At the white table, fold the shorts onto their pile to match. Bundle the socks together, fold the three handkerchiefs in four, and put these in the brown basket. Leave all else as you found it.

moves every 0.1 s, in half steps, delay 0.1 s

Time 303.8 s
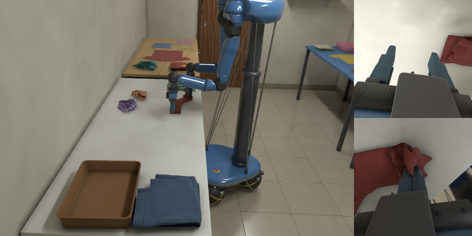C527 R530727801500600500576500565005e603672837 L499717712500600500508500600060e577672723

R481478481504492494500
R478480478504492492500
R477482476506492492500
R478484478506492494500
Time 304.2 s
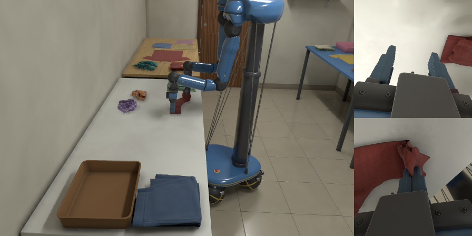C527 R526722797504600503573495569005e595673833 L499717713500600500508500600060e577672723

R480486479504492494500
R481486481504492494500
R482486483504492494500
R484488484503494497500
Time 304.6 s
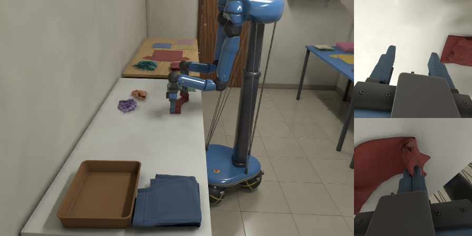C527 R522719793508599508568489573005e586672828 L499717713500600500508500600060e577672723

R487490486503494497500
R493494492
hold
R500498500
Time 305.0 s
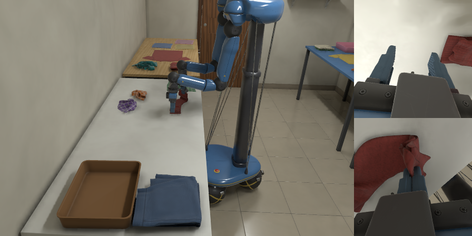C527 R519717790510599510565486575005e581672825 L499717712500600500508500600060e577672723

hold
hold
hold
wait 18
R496504493504498499500
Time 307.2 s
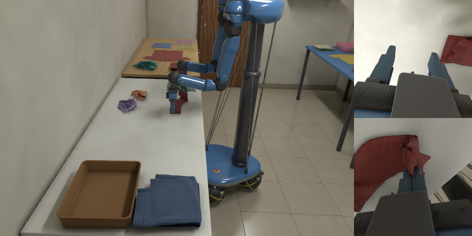C527 R519717790510599510565486574005e581672825 L499717713500600500508500600060e577672723

R490506484506494498500
R487508481506494498500
R487508479506494498500
R486508477508492497500
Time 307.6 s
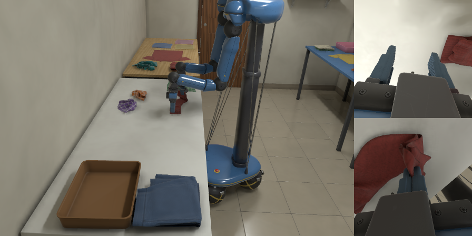C527 R517719787511598514563483576005e578671822 L499717713500600500508500600060e577672723

R483508476508490497500
R483510474508490497500
R483512474510492499500
R485514474511492496500
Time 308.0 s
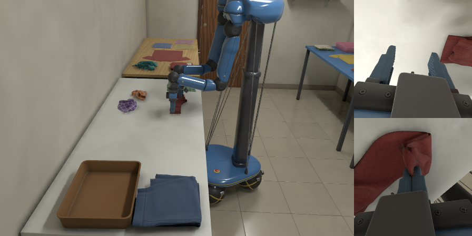C527 R513721781512597521557476579005e572669817 L499717713500600500508500600060e577672723

R485516475511492496500
R486518477511492496500
R487518481511492494500
R490518482511494494500
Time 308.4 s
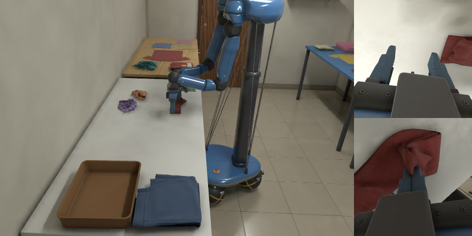C527 R510725776513594531551467579005e565665810 L499717712500600500508500600060e577672723

R490516482509494497500
R490514484509494497500
R493512486507496496510
R495506491504498499504
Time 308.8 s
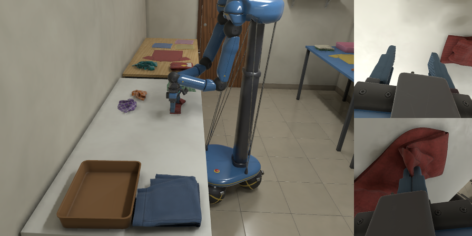C527 R508729773515591538547459579005e559661803 L499717712500600500508500600060e577672723

R499500496502498499512
R499498496
R499498496500500500510
R499498496
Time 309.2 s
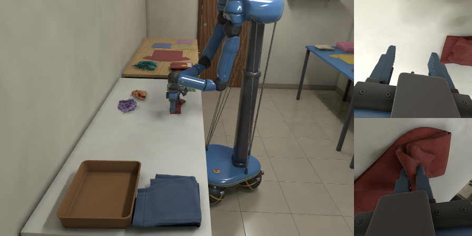C527 R507729771516590540545458578022e557659800 L499717713500600500508500600060e577672723

R499498496500500500509
R497498497
R497498497498500501500
R496488493491500503500
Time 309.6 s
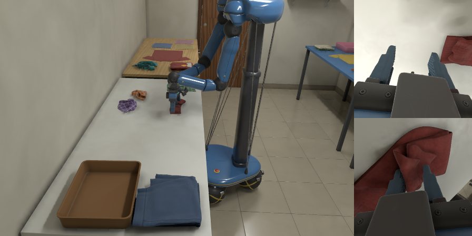C527 R507729771516591540545458578034e556658799 L499717712500600500508500600060e577672723

R494478489484500508505
R496476493478500510500
R496476501477500508503
R498476511481498506500
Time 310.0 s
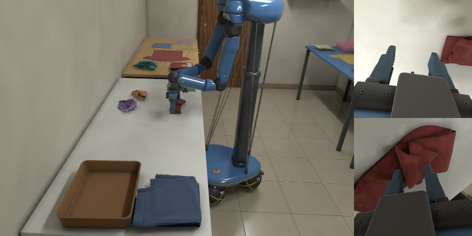C527 R506724769510596527547471583043e560661803 L499717712500600500508500600060e577672723

R500476523483496506504
R504480537487494505500
R506484549489494504504
R507486559489494504500
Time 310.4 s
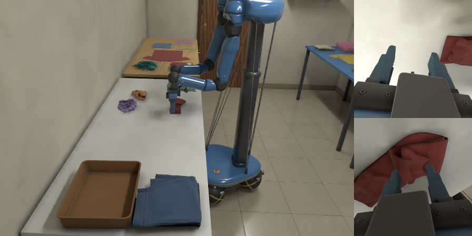C527 R506719775505599515545484588050e566666812 L499717712500600500508500600060e577672723

R509488563491492503504
R511490562491492503500
R509490558491494503503
R507490552492494503500
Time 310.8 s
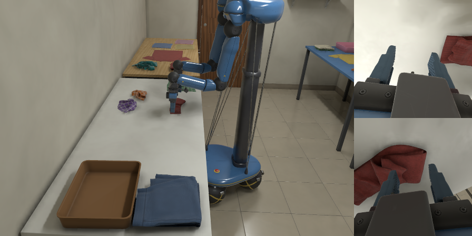C527 R508717789502600507541493591058e575670822 L499717713500600500508500600060e577672723

R508490548492494503500
R507490544492496501500
R507492538494496502500
R503496522
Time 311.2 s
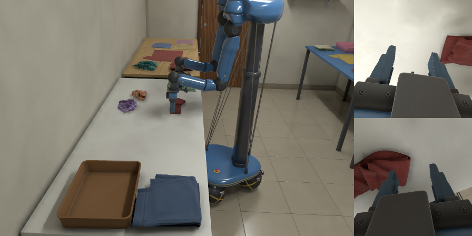C527 R509714799500600500537499593057e581672827 L499717712500600500508500600060e577672723

R503500508500498500503
hold
hold
hold
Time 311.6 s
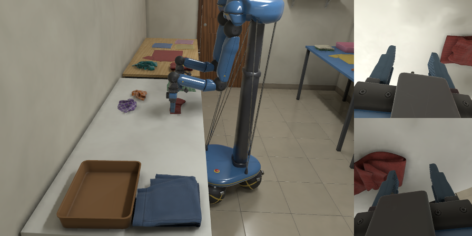C527 R510714801500600500536500593061e583672828 L499717712500600500508500600060e577672723

hold
R500498500
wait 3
R497498516 L503504514
R496496531500498500500 L505510528500498500497
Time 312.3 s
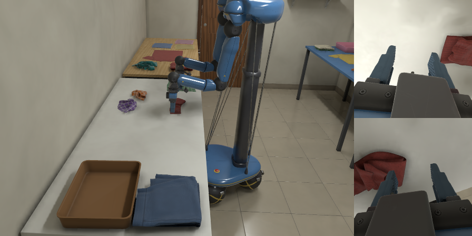C527 R510714801500600500536500593060e583672828 L499717712500600500508500600060e577672723

R495496540500496500500 L507514540
R494496544500494500500 L508516548500498500500
R494494551500494500500 L507520552500496500500
R493494555500494500500 L508520554
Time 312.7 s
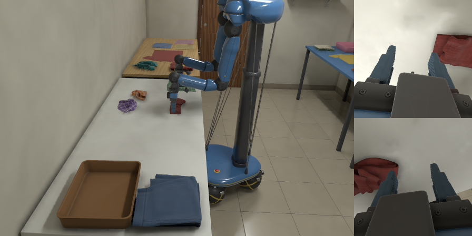C527 R508713809500600500533500594060e584672829 L500720721500600500506500600060e579672724

R493494560500494500500 L509520552500498500500
R490492565500494500500 L508518548500496500500
R491492566502492499500 L505514540502496499497
R491492566502492499500 L505512532
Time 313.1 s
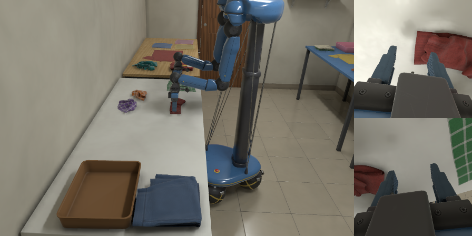C527 R507712822500600499529501596060e584672831 L502724732500600499503501600057e581672725

R492492562500494500500 L502514518
R492492558500494500500 L502520506
R492494551503494501500 L502526499
R493494547503494501500 L499528498
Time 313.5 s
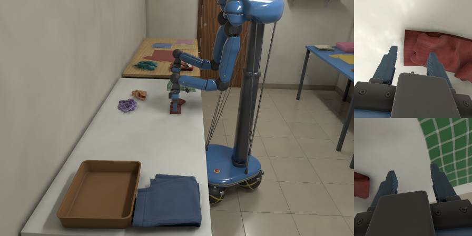C527 R505710836500600499524501597060e582672833 L502728737500600500503500600054e581672725

R495494540 L500524500
R495496534500496500500 L500518500
R496498520 L500510500
L500504500500500500493
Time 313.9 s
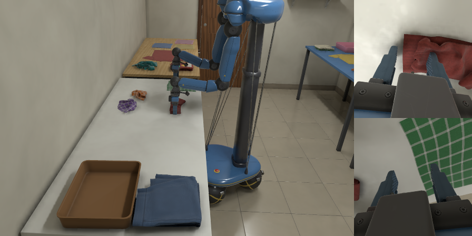C527 R503709845500600500520500598060e580672834 L502733736500600500503500600054e581672725

L501506502
L499506504498500501487
L500504506
L502504506500500500486
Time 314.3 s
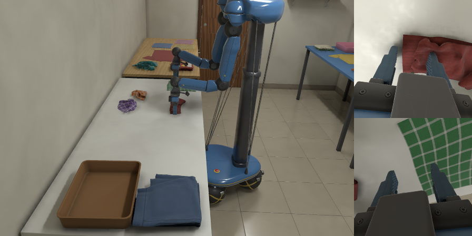C527 R503709846500600500520500598060e579671834 L502733737500600501503499600048e581672725

L502506506
L502506506497500499493
L502504506
L501504504500500500494
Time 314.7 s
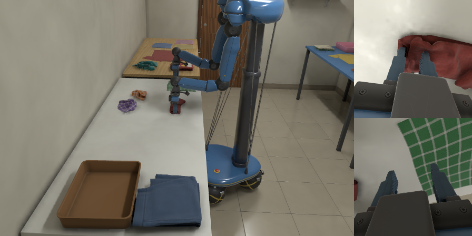C527 R503709846500600500520500598060e579671834 L502733739500600500503500600027e581672726

L502506506500500500500
L502506506499500498492
L502504506
L502506506500500500495
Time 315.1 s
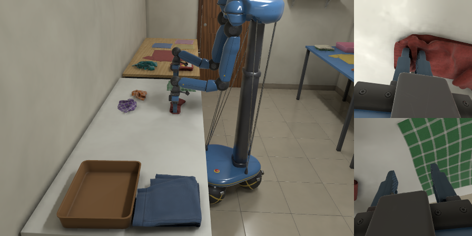C527 R503709846500600500520500598060e579671834 L502733740500600500503500600014e581672726

L502506506
L503506508500500500495
L503506508499500498495
L502506506
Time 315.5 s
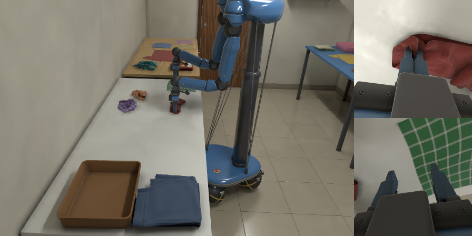C527 R503709846500600500520500598060e579671834 L502733741499600501502499600006e581672726

L501506504
hold
hold
L504496505
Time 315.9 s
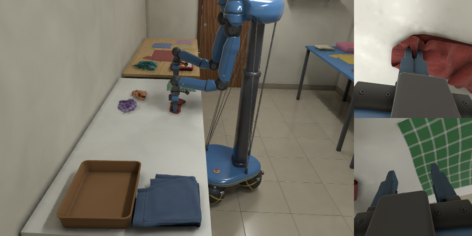C527 R503709846500600500520500598060e579671834 L502733742500600500503500600005e581672726

L503488509500502500500
L502482512
L500476513500502500500
L501472515500504500500
